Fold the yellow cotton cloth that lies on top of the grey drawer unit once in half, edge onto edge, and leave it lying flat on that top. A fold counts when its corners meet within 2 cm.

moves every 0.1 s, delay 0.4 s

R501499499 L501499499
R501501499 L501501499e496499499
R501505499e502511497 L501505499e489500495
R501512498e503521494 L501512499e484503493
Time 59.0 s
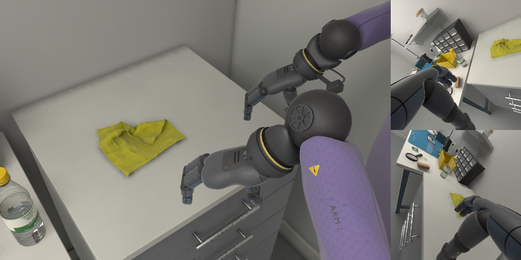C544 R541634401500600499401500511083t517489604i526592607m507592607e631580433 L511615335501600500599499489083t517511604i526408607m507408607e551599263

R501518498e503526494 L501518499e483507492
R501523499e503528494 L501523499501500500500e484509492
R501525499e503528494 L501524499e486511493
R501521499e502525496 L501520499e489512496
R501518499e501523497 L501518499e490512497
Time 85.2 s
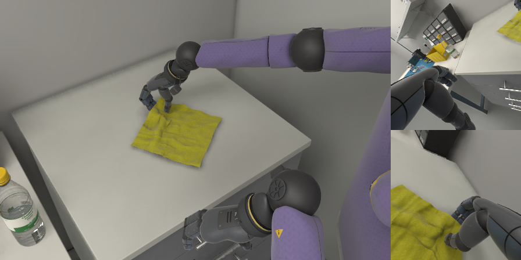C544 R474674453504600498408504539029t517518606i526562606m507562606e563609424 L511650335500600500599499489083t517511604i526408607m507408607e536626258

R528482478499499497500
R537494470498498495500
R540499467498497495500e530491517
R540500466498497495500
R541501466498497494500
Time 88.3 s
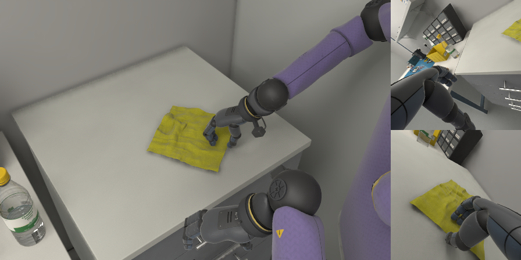C544 R519678422498600501406498533027t517521605i526563607m507563607e603601443 L511650335500600500599500489083t517511604i526408607m507408607e536625258

Ri500494500m500494500
Rt500504500i500494500m500494500
Rt500504500i500494500m500494500
Rt500505500i500494500m500494500
R502504500501500501500t500506500i500494500m500494500
Rt500507500i500494500m500494500
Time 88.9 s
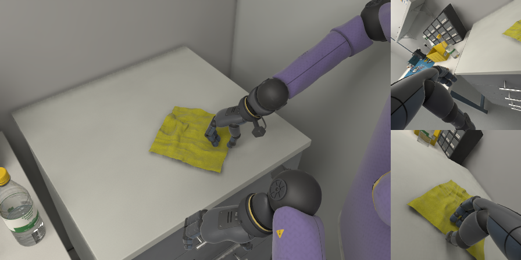C544 R519678422498600500406498533019t517523606i526557607m507557607e603601443 L511650335500600500599500489083t517511604i526408607m507408607e536625258

R501504500t500508499i500494499m500494499
Rt500510499i500494500m500494500
Rt500510499i500495500m500495500
Rt500509499i500495500m500495500
Rt500510499
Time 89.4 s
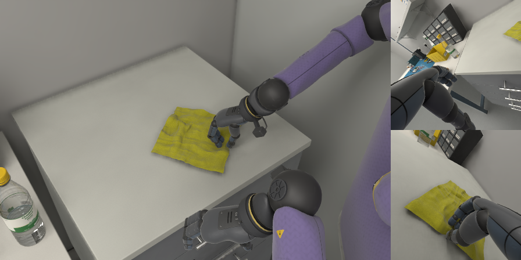C544 R519678422498600500406498533008t517524607i526548607m507548607e604601443 L511650335500600500599500489083t517511604i526408607m507408607e536625258

Rt500510499
Rt501509497i500496498
Rt501513496i500493497m500495498
Rt501517494i500491495m500494497
hold
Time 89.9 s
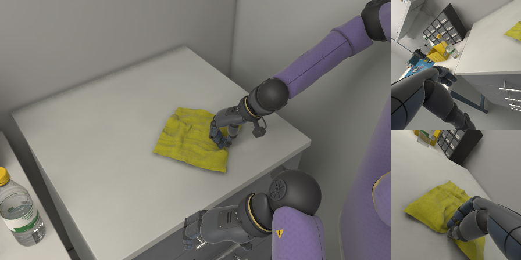C544 R519678422498600500406498533000t516530607i526542607m507542607e603601443 L511650335500600500599500489083t517511604i526408607m507408607e536625258

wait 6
R502504500
hold
R502503500
hold
hold
hold
R499496501500500499500
R493486503500500497500
R484473505499500496500
R479465506498500494500
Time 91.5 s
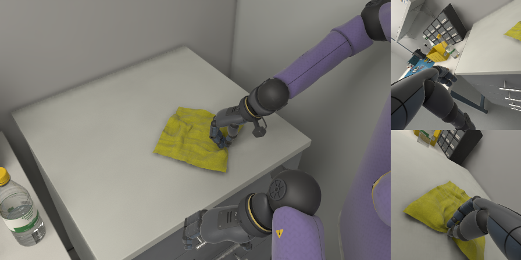C544 R519678422498600500406497533000t516531607i526542607m507542607e604601443 L511650335500600500599500489083t517511604i526408607m507408607e536625258

R473466508497500492500
R467473511497500490500e468505493
R467480510497500490500
R474485507497500492500
R485491504498500496500
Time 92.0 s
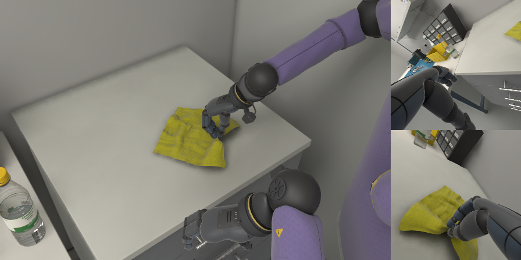C544 R513669425504600499406504533000t516531607i526542607m507542607e600598444 L511650335500600500599500489083t517511604i526408607m507408607e536625258

R495495501500500499500
hold
hold
hold
hold
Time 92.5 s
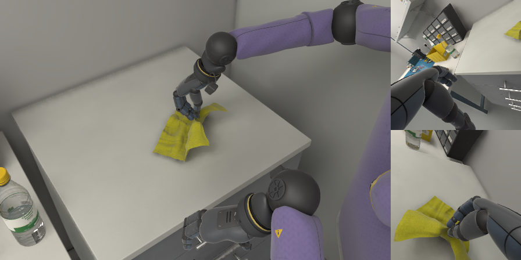C544 R498659430519598493408520532000t516531607i526542607m507542607e585601440 L511650335500600500599499489083t517511604i526408607m507408607e536625258

hold
R501499499
hold
hold
hold
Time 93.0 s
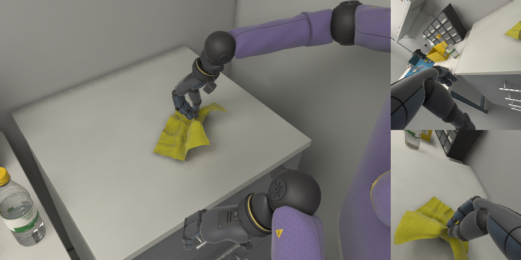C544 R498659430519598493408520532000t516531607i526542607m507542607e585601440 L511650335500600500599499489083t517511604i526408607m507408607e536625258

R492504503499500497500
R483510506498500494500
R477515508497500491500
R476517508497500490500
R481519506497499492500
R489521504498500495500
R495520502499500496500
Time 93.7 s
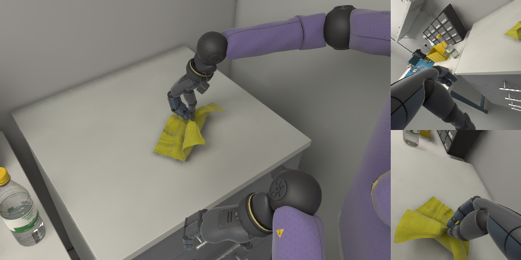C544 R494662431524597492409525532000t516531607i526542607m507542607e580604437 L511650335500600500599500489083t517511604i526408607m507408607e536625258

R497517501500500497500
R499510500
hold
hold
R502498499500500500500
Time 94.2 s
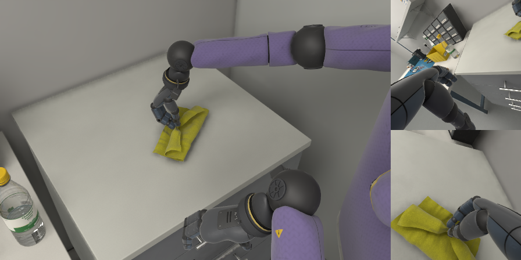C544 R485673435537592487413539530000t516531607i526542607m507542607e562608424 L511650335500600500599500489083t517511604i526408607m507408607e536625258

hold
hold
Rt502514495i500493496m500496498
Rt501506497i500501498m500503499
Rt501495498i500512499m500512499
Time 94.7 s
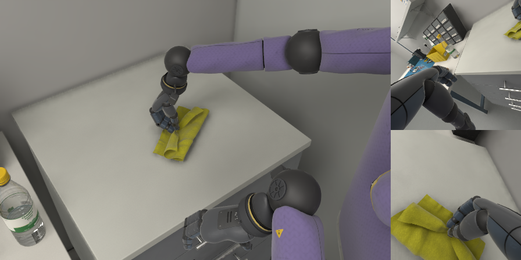C544 R485676435538592487413540530000t516531607i526542607m507542607e560608422 L511650335500600500599500489083t517511604i526408607m507408607e536625258

Rt501490499i500517500m500515500
Rt500488500i500515500m500514500
Rt500492500i500508500
Rt500497500
hold
hold
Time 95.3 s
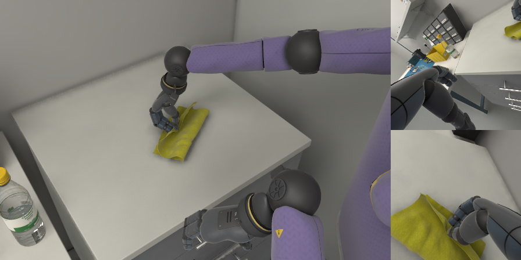C544 R485676435538591487413540530008t517528605i526552607m507552607e560608422 L511650335500600500599500489083t517511604i526408607m507408607e536625258

R501498499
R498497500501500502500
R490496502502500506500
R484495504503501509500
R483491505504501511500
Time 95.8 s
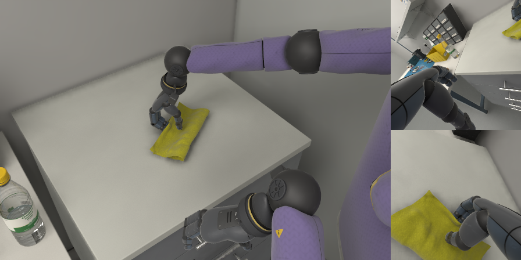C544 R485676435538591487413540530023t517521605i526560607m507560607e560608422 L511650335500600500599500489083t517511604i526408607m507408607e536625258

R486483505504500512500
R492472503504500511500
R498466500503500509500
R501470499503500507500
R501480499502500504500
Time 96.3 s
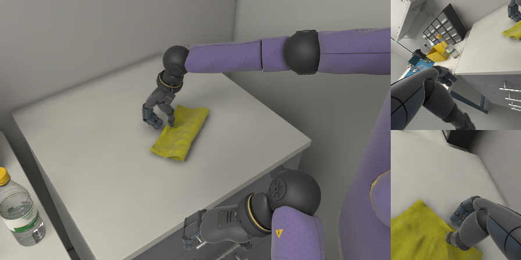C544 R478674437527596491410529532023t517521605i526560607m507560607e559608421 L511650335500600500599499489083t517511604i526408607m507408607e536625258

R500490499
R500496499500500501500
R501498498
hold
hold
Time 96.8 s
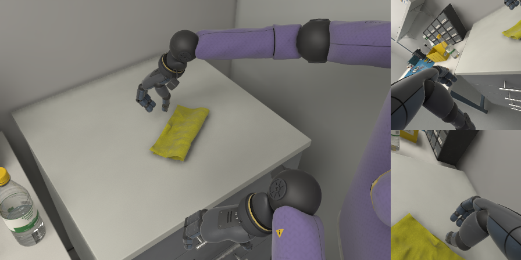C544 R475661439512599496406513533023t517521605i526560607m507560607e566606428 L511650335500600500599500489083t517511604i526408607m507408607e536625258

R508491496500500501500t500491500i500509500m500509500e507495507
R515482493501500502500t500479500i500521500m500520500
R523475491502499504500t500472500i500530500m500528500
R529472487501498505500t500478499m500522500
R534473484501498504500t500486498m500514499
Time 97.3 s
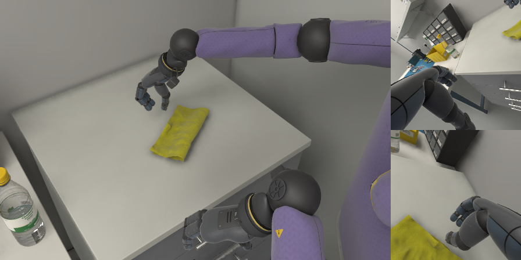C544 R475660438511599496406512533023t517521605i526560607m507560607e567606429 L511650335500600500599500489083t517511604i526408607m507408607e536625258

R538478482501498503500
R540484481501498502500
R541487481500499502500m500501500
R540489481500499502500
R537491482500498502500
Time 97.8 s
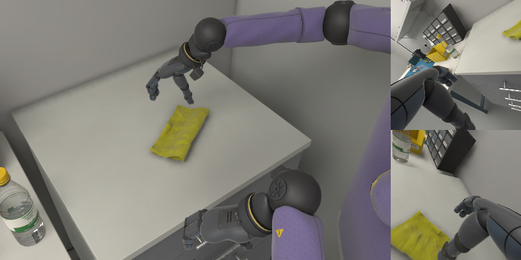C544 R488649433505600499405505531083t517492605i526590607m507590607e582600439 L511650335500600500599500489083t517511604i526408607m507408607e537625258

R528493486
R519494491
R509496495500500500500
hold
R501499498
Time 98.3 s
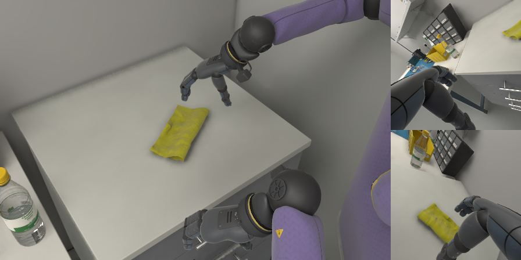C544 R509642423500600500404500529083t517489604i526592607m507592607e601588446 L511650335500600500599499489083t517511604i526408607m507408607e536625258

hold
hold
hold
hold
hold
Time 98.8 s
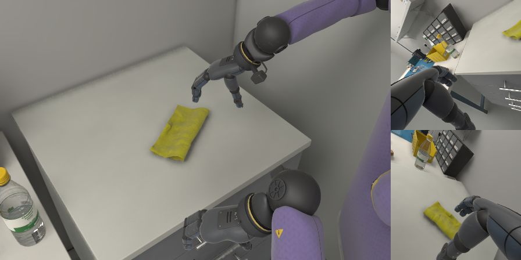C544 R514641421500600500404500528083t517489604i526592607m507592607e604584447 L511650335500600500599499489083t517511604i526408607m507408607e536625258

hold
hold
hold
hold
hold
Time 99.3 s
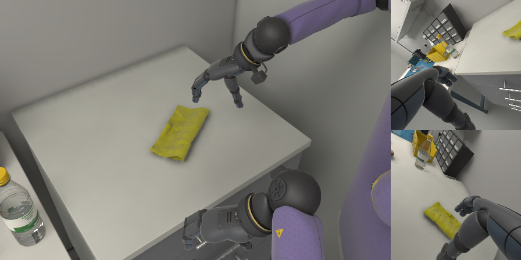C544 R514641421500600500404500528083t517489604i526592607m507592607e604584447 L511650335500600500599500489083t517511604i526408607m507408607e536625258

done
